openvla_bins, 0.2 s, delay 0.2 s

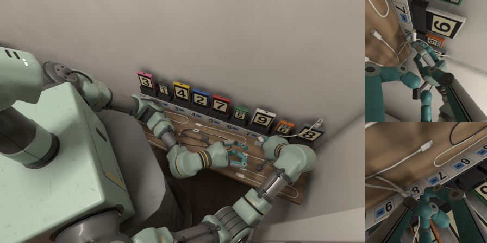R 323 90 870, -4 -7 100, -26 -96 -8, 11, tips 0 28 100, 6 1 141, -7 0 140. L 222 97 789, 92 -19 34, -11 -97 -22, 10, tips 0 0 146, 16 -10 108, -17 -10 108. Base. Camera 1705, -5 -48 -88

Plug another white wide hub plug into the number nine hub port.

149 133 122 136 140 157 0 128 128 128 128 128 128 128 128 128 128 128 128 128 128 128 18 128 128 128 128 128 128 128 128 128 128 128 128
